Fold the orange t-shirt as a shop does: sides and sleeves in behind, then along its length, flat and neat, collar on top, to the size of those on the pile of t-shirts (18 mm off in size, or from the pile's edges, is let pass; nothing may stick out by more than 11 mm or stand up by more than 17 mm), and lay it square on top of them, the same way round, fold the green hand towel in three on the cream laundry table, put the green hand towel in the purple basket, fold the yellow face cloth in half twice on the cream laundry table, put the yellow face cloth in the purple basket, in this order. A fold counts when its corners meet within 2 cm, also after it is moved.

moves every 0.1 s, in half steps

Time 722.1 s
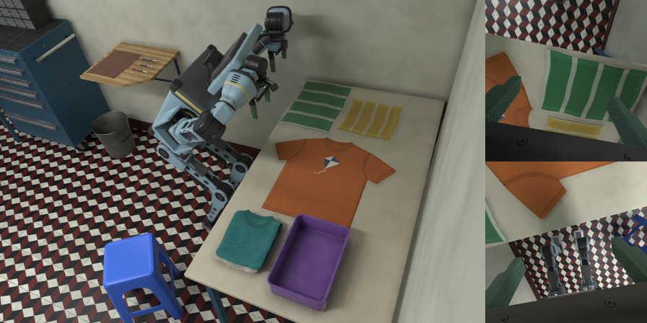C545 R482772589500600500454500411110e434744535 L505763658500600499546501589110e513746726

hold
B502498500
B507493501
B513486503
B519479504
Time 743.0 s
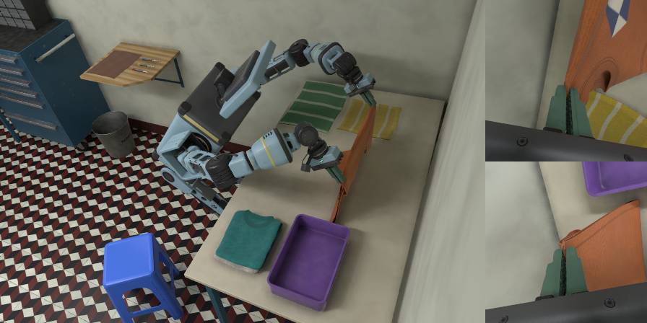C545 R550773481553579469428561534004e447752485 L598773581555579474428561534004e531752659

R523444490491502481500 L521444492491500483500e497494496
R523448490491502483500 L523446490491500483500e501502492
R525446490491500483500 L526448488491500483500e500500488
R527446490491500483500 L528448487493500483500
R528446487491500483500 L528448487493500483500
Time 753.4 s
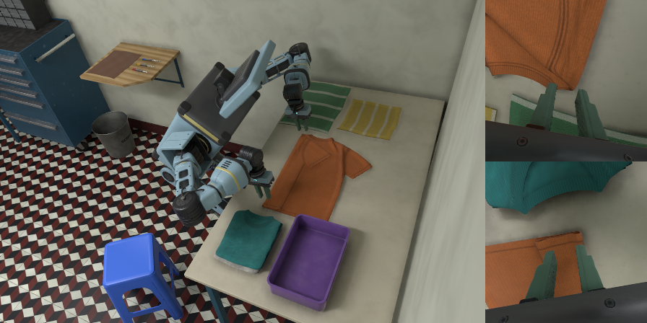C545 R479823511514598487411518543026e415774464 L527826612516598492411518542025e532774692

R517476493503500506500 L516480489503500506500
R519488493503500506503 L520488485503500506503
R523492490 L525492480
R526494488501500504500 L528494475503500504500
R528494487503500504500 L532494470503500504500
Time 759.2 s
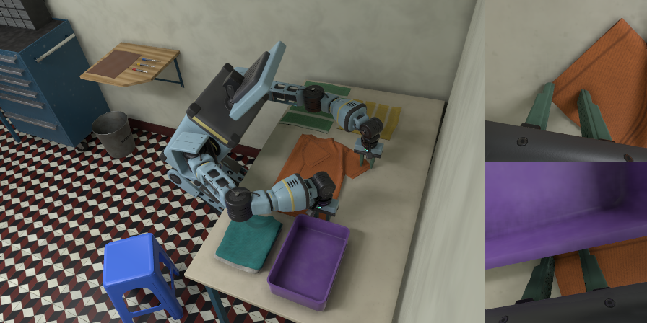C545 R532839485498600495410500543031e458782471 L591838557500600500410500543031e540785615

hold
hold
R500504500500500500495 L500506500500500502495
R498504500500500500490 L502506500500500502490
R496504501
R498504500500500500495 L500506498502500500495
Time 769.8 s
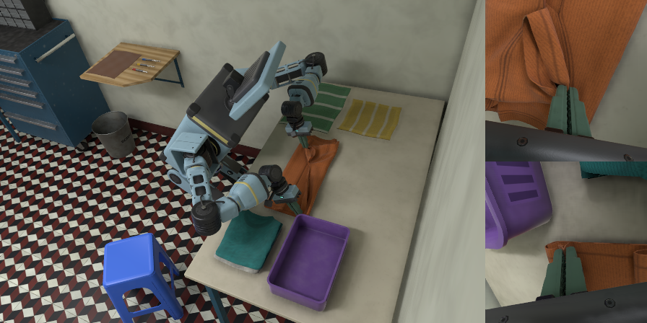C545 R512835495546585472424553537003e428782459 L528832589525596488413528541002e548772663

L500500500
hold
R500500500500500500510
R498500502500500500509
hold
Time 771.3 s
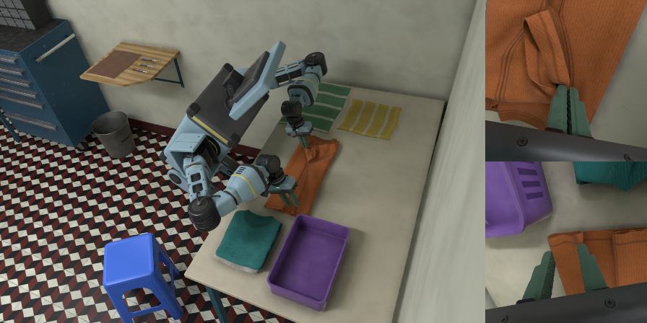C545 R506823498535591477418542539030e428777459 L528832589525596488413528541002e548773664

R489470506508500513500
R496490503
R500500500
hold
hold
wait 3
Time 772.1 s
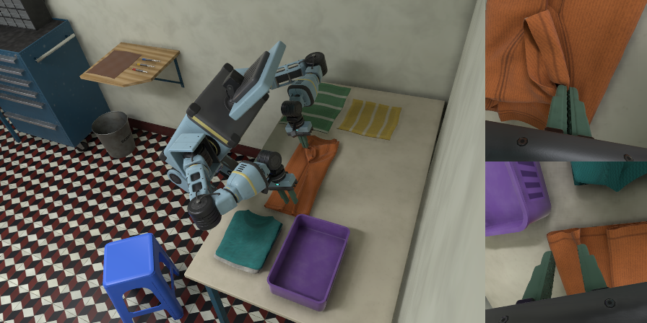C545 R505820499532593479417538540030e428775460 L528832589525596488413528541002e548773664

R508502499501500504497
R518504497503500508491
R526506496508498509500e521492507
R529510493510498513492
R533512493510500514500
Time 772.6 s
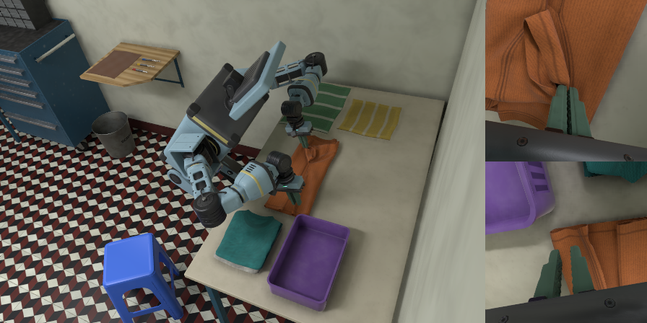C545 R511822498524596485413528541013e433774461 L528832589525596488413528541002e548773664

R533516493511500516494
R527520493513500516500
R522522496512498514495
R514522498510498513500
R510524498508500511500
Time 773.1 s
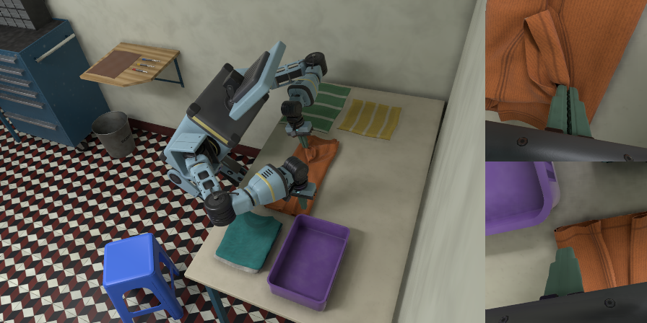C545 R517828496510599495410511543000e442776463 L528832589525596488413528541002e548773663

R508530497
R506532497500500502500
R504534497
R502532498
R502526500
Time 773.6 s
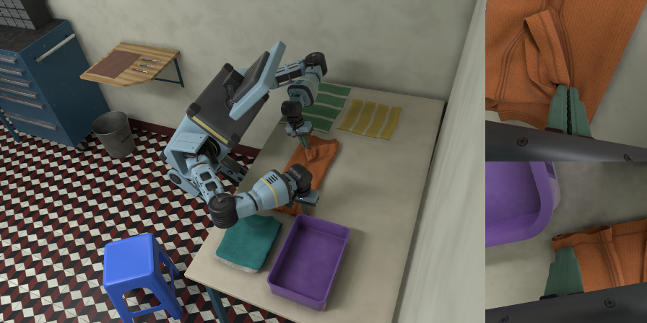C545 R518837496508600496410509543000e444780464 L528832589525596488413528541002e548773664

R500520500
R500512500
hold
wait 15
R500494500
R500484500
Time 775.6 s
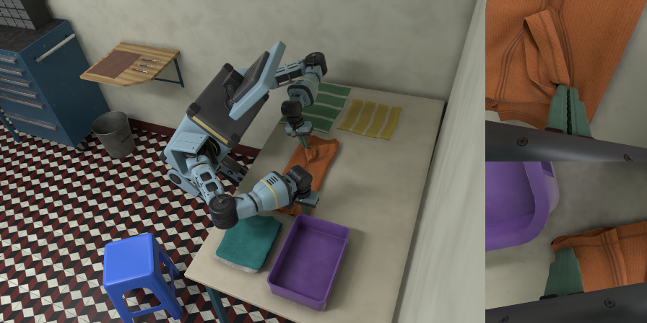C545 R518838496508600496410509543000e444781464 L528832589525596488413528541002e548773664

R498474500
R496464501
R494458503e492476499
R493454505
R489454506
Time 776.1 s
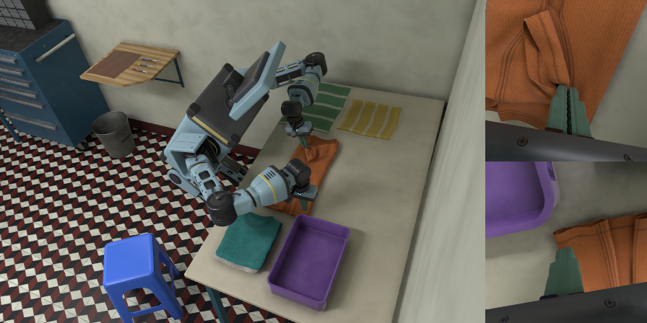C545 R517828497508600496410509543000e443777464 L528832589525596488413528541002e548773664

R485456509
R483460509
R483464509
R485474509
R489482506
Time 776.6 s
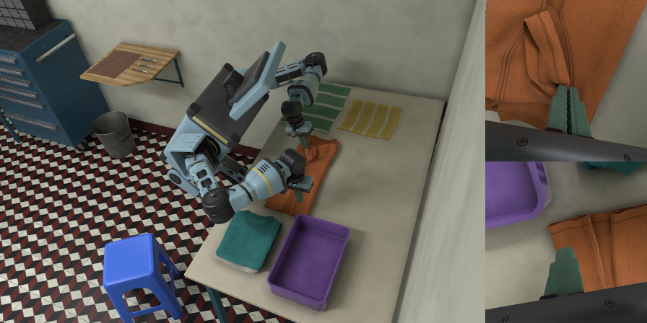C545 R513818499508600496410509543000e441773464 L528832589525596488413528541002e548773664

R494490503
hold
hold
L502494498
L506486497
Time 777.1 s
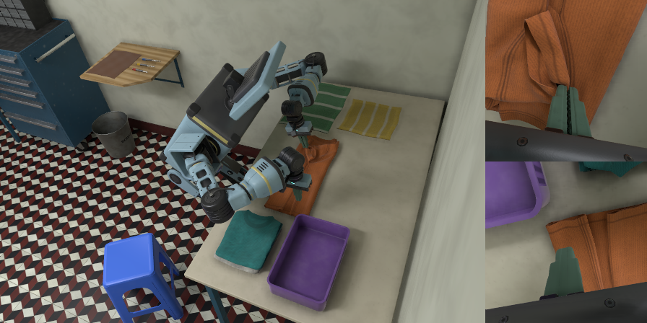C545 R512817499508600496410509543000e440772464 L528831588525596488413528541002e548772663

L510478496
L511472494
L513468492
L517466491
L519464491
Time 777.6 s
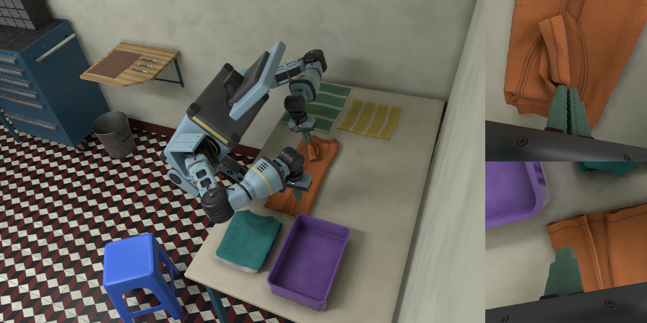C545 R512817499508600496410509543000e440772464 L532823586525596488413528541002e547769664

L519466491
L518468489
L520468489
L522468488500500502500
L522468488e495484497
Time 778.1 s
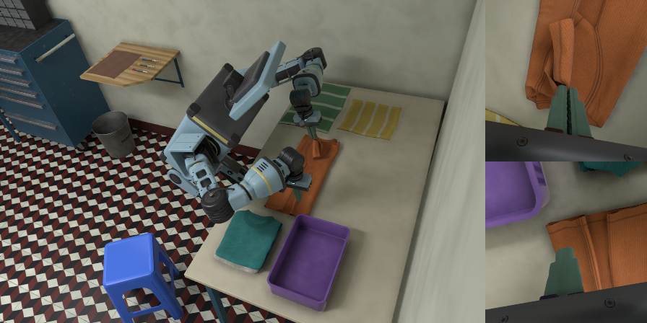C545 R512817499508600496410509543000e440772464 L538814584524596488413527541002e546766663

L524468488e495484495
L524468488500500502500e497488492
L524470486e496486490
L526472486
L528474485502500500500
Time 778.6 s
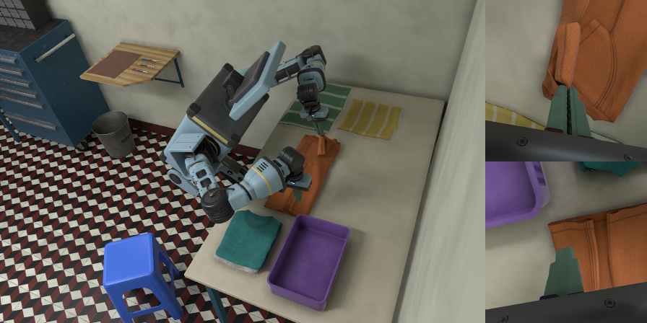C545 R512817499508600496410509543000e440772464 L545806580523597489413526541002e545762661

L528476485502500502500
L528480485
L528482485500500502500
L530484483500500502500
L531486481500500502500
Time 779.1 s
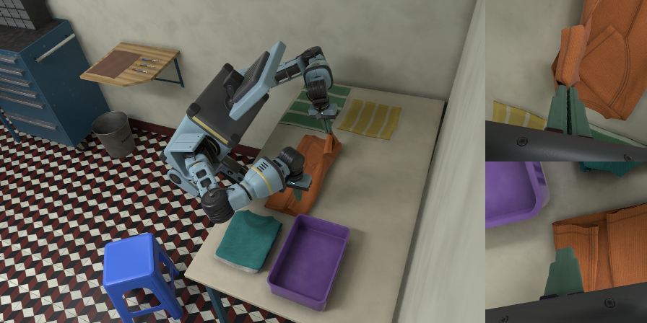C545 R512817499508600496410509543000e440772464 L553801576521597490412523542002e545761657

L531486481
L531486481500500502500
L529488481
L528492483
L522494486502500500500
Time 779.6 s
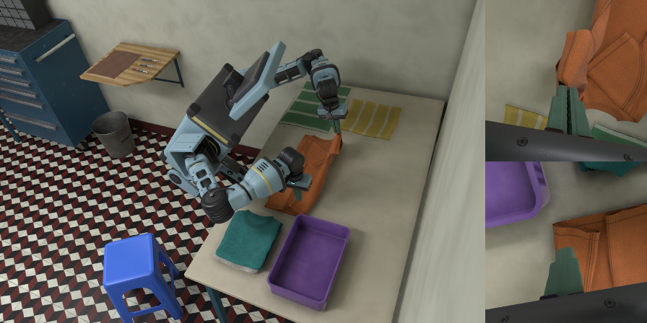C545 R512817499508600496410509543000e440772464 L561798571519598491412522542002e545761651

L514498490
L507498495500500500500
hold
L500500500
hold
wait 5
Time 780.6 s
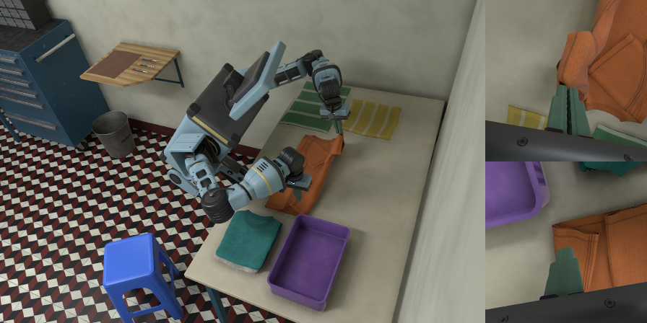C545 R512817499508600496410509543000e440772464 L562797570519598491412521542002e545761649

L494500501
L487502504500500498500
L481504507497500496500
L475508508497500494500
L471510509497500494500
